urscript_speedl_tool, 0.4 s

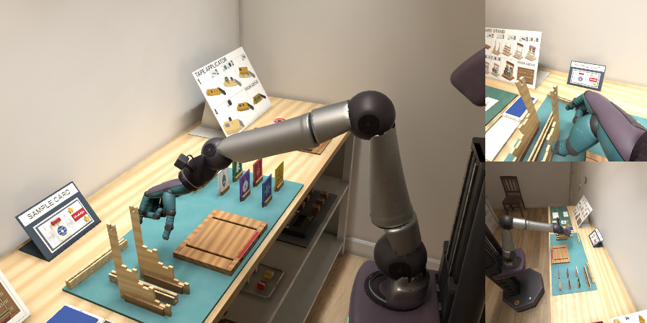R -229 652 893, -25 83 -50, -89 0 45, 46, tips 15 6 126, 15 90 128, 6 44 74, -10 40 66, -22 39 59. Base. Camera 796, -1 47 88, 100 2 0

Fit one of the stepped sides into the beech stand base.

speedl(in_tool([-0.002, 0.000, 0.025, 0.01, -0.02, 0.00]), a=5)
rq_move(114)
set_thumb([-0.002, -0.055, -0.001])
set_index([-0.002, 0.029, -0.004])
set_middle([0.000, 0.000, 0.006])
set_ring([0.000, 0.000, 0.007])
set_little([0.000, 0.000, 0.005])
set_base([0.000, 0.000, 0.000])
